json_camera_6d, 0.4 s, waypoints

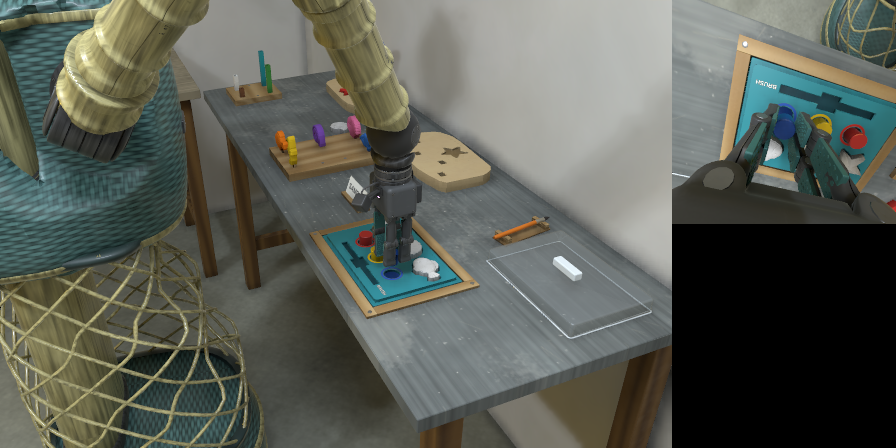R 102 46 1177, 4 85 52, -37 -47 80, 24. Base. Camera 1497, -4 -85 -52
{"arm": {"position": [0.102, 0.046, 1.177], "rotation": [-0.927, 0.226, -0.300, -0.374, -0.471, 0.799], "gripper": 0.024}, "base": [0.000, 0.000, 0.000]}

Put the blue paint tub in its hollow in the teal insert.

{"arm": {"position": [0.103, 0.052, 1.180], "rotation": [-0.927, 0.227, -0.299, -0.373, -0.467, 0.802], "gripper": 0.020}, "base": [0.000, 0.000, 0.000]}
